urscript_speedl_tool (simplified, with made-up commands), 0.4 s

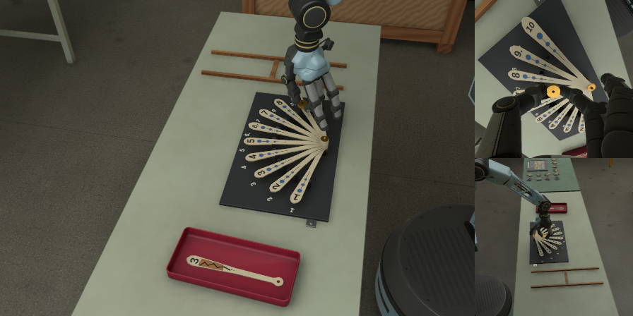R 146 896 1091, 0 100 0, 65 -1 -76, 19, tips 0 -24 176, 30 95 176, 0 19 178, -30 104 173. Camera 1008, -2 71 70, 100 4 0

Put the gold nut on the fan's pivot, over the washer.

speedl(in_tool([-0.027, 0.145, 0.011, 0.00, 0.02, -1.13]), a=5)
rq_move(248)
set_thumb([0.000, 0.000, 0.000])
set_index([0.000, 0.000, 0.000])
set_middle([0.000, 0.000, 0.000])
set_ring([0.000, 0.000, 0.000])
